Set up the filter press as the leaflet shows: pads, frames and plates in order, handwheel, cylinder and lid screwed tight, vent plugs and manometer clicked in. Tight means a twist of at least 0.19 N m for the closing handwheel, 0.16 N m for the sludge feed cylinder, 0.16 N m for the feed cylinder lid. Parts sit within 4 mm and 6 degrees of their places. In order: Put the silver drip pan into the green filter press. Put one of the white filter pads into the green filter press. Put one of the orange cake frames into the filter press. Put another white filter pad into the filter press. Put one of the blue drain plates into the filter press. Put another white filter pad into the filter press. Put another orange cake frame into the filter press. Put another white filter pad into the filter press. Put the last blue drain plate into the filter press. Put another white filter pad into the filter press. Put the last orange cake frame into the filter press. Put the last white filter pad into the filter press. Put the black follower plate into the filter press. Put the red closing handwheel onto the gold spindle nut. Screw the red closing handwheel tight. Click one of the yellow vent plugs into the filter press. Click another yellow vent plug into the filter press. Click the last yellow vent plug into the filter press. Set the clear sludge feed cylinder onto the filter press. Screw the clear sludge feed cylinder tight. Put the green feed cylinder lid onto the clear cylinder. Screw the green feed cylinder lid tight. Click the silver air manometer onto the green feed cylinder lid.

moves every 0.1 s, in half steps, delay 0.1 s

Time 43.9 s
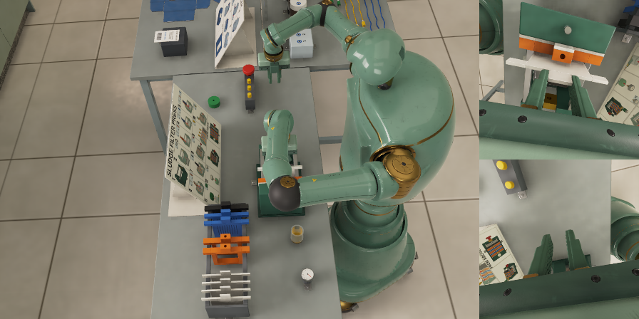C555 R508838579500600500600500503021e557802628 L508849487501600499400501498031e510780417

L502546500e498542500
L500522500
L500506500
hold
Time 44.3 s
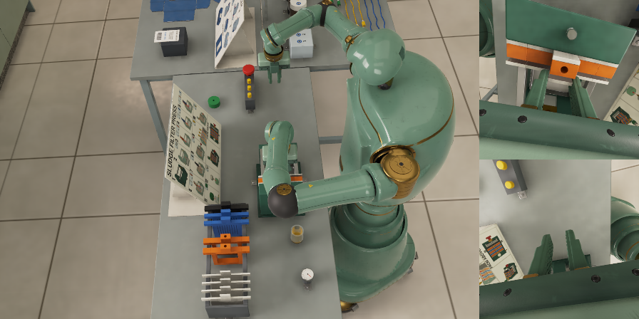C555 R508838579500600500600500503021e557802628 L508857486500600499400500498031e510785417

hold
L500500500500500500515
hold
hold
hold
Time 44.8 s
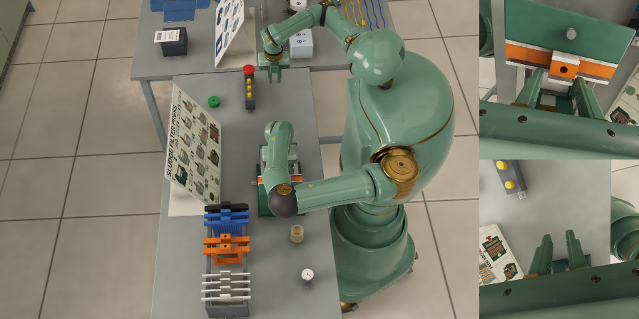C555 R508838579500600500600500503021e557802628 L508857487500600499400500498046e510785418

L502488500
L502470500
L495460495
L485460489
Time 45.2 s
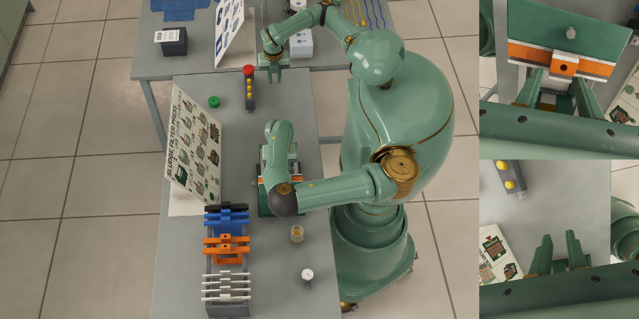C555 R508838579500600500600500503021e557802628 L508853486500600499400500498046e510782417

L463470474
L436484456
L414498441
L403508433502498501500
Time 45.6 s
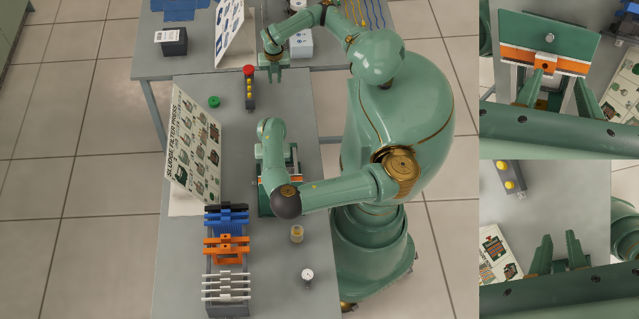C555 R508838579500600500600500503021e557802628 L498848480501600499400501498046e512781410

L399512430
L399512430
L399512432
L404516435
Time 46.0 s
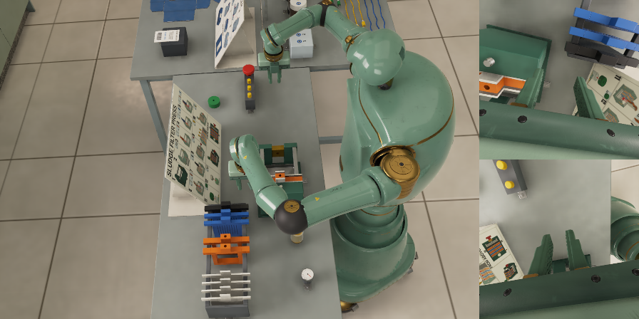C555 R508838579500600500600500503021e557802628 L474851463501600500400501497046e514786404

L424522449
L451526467
L475522483
hold
